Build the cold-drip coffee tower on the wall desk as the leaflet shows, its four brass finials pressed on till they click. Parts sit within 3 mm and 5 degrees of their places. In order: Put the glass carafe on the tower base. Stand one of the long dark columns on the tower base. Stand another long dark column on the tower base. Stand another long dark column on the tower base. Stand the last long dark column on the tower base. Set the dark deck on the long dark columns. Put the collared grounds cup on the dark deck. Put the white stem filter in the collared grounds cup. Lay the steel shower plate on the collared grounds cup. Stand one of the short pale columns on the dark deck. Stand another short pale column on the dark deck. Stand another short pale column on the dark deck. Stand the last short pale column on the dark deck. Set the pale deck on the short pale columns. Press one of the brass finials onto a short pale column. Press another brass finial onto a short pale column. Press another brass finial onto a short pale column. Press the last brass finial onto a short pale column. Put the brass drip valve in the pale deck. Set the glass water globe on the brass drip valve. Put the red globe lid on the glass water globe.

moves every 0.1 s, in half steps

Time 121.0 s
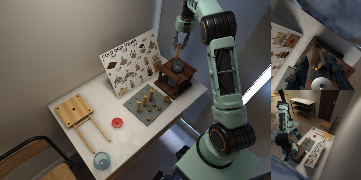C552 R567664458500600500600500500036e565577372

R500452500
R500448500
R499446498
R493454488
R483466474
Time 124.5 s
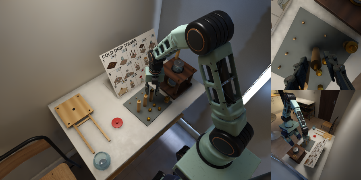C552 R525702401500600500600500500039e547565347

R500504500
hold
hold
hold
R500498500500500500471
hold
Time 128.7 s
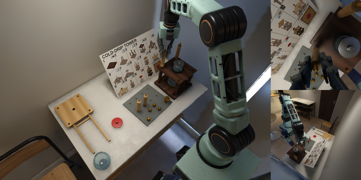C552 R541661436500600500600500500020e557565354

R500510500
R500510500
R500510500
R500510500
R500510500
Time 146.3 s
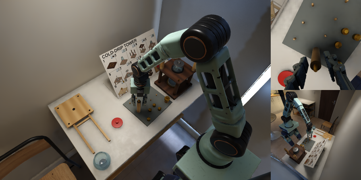C552 R506702381499600500600501500039e542564339

R500502500
hold
R500500500
hold
R500500500500500500471
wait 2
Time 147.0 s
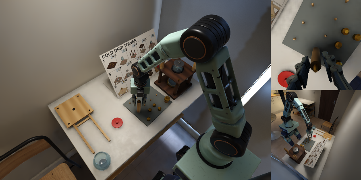C552 R506702381499600500600501500026e542564339

hold
hold
hold
R500498500
R500490500
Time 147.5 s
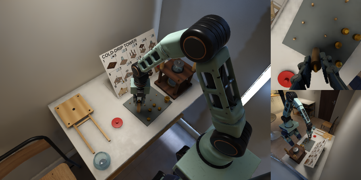C552 R506702381499600500600501500020e542564339

R500482500
R500472500
R503466501
R509462507
R522464512
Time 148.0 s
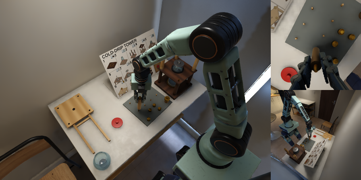C552 R507694382499600500600501500020e546560336

R534460521
R547454526
R559446532499500498500
R567440537
R571438542
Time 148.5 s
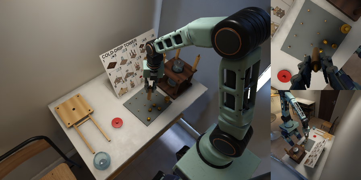C552 R522679391499600500600501500020e557555332

R573440541
R573444541501500497500
R572446540
R575444541
R576446543
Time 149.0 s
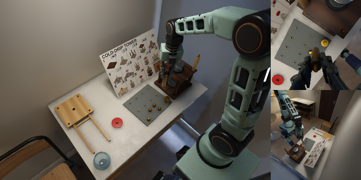C552 R542664402500600500600500500020e567552329

R576450544
R576456544
R572468540
R562482535
R543502526
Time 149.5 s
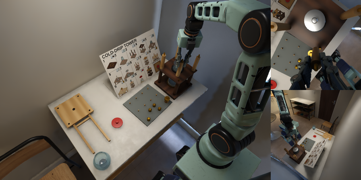C552 R561655413499600500600501500020e571552331

R521518513
R509516505
R503506501
hold
hold
hold
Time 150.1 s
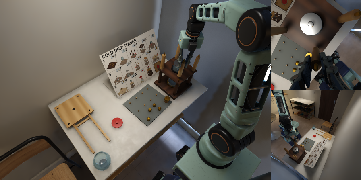C552 R563657414500600500600500500020e571553333

R500502496
R501506491
R500506489
R501506491
R501506491
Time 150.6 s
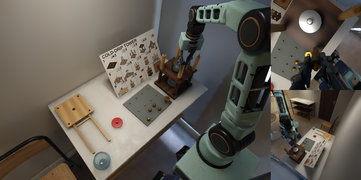C552 R563659412500600500600500500020e571552332

R501506491
R500506494
R501508497
R500510500
R500512500
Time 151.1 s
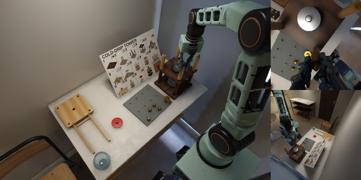C552 R563661411500600500600500500020e571552332

R500510500
R500510500
R500510500
R500510500
R500508500
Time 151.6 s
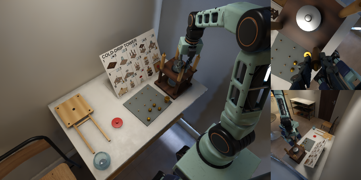C552 R563664411500600500600500500020e571553333

R500506500
R500506500
R500506500
R500504500
R500506500
R500508500
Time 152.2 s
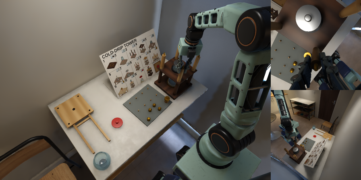C552 R563665411500600500600500500020e570553334

R500500500
hold
hold
hold
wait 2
R500500500500500500516
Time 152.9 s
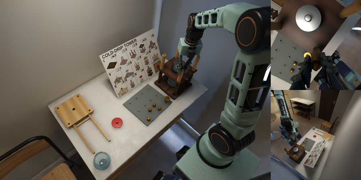C552 R563665411500600500600500500020e571553334

hold
hold
hold
R499496498
R499486498
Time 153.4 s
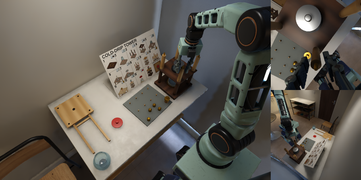C552 R563664410500600500600500500036e571553333

R500472500
R501458502
R500448500
R500446500
R493452499
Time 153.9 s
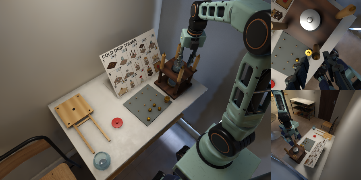C552 R563652410500600500600500500036e573551329

R470468495502496499500
R443484493504492500500
R422496489507490501500
R410504487508490503540
R399508485509488505540
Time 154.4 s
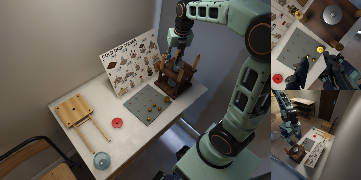C552 R545649408499600506600501508040e572550325

R394514485509488505540
R392518484509486505538
R394522483509486505500
R394526483510486504500
R394530485510486504500
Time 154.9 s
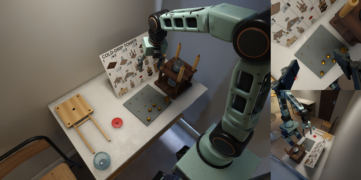C552 R516655403494599514598503521083e566552326

R396532484509486505500
R396534484509486505500
R401536484509488505500
R401538484509486505500
R401540486510486504500
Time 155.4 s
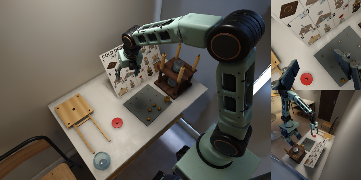C552 R488665399489597521594504534083e553556330

R403544485510486504500
R403546484509486505500
R405548485509486505500
R405550485510486504500
R406552487510488504500
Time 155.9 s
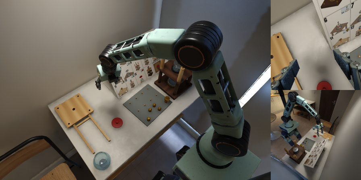C552 R461678395483595527589503546083e537564333

R406554487509488505500
R409556488509486505500
R410558487510486504500
R413560488510486504500
R413564488510486504500
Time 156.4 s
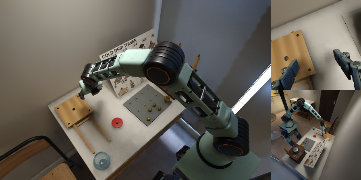C552 R436695391476592533582501557083e518579333

R417564488509486505500
R429558490509488505500
R443550493508490503500
R459540495506492504500
R476528499503494503500
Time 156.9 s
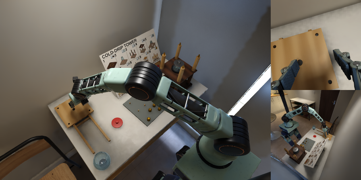C552 R420709388471589536577500564083e506595331

R489512500
hold
hold
R503500501
R501504502
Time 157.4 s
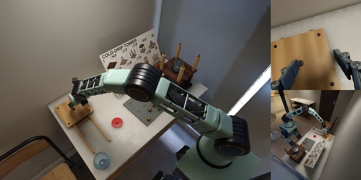C552 R420710388470588536576500565083e505597331

R498512505
R495520509
R492530512
R489532511501500502500
R494528507
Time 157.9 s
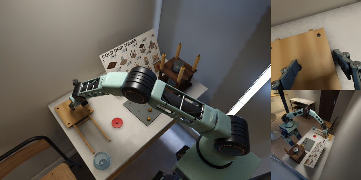C552 R418717391470588536576500565083e503602333

R499518503
R500508500
R500506500
hold
hold
hold
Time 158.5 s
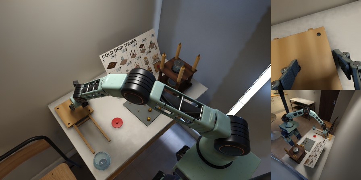C552 R418718391469588536576500565083e502604333

R502502499500500500483
hold
hold
hold
hold
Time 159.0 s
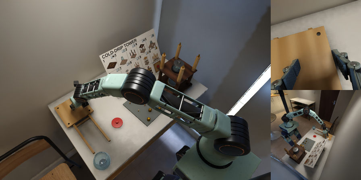C552 R418718391469588536576501565077e502604333

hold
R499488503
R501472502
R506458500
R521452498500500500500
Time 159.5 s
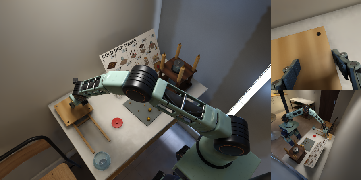C552 R419712391469588536576500565076e504600333

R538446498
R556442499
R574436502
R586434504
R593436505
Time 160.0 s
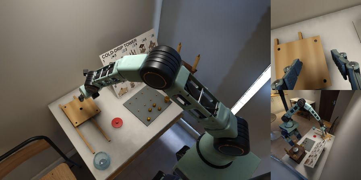C552 R437695391468588536576501565069e516581331

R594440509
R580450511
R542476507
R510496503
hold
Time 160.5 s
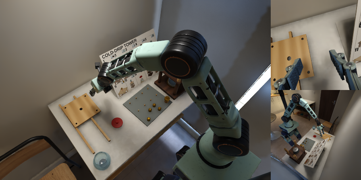C552 R450687393469588536576500565066e529569330

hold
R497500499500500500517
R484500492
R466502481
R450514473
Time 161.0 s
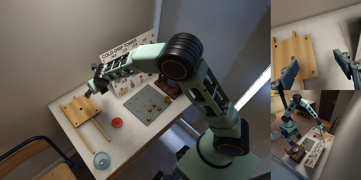C552 R445688390469588536576500565083e527570329

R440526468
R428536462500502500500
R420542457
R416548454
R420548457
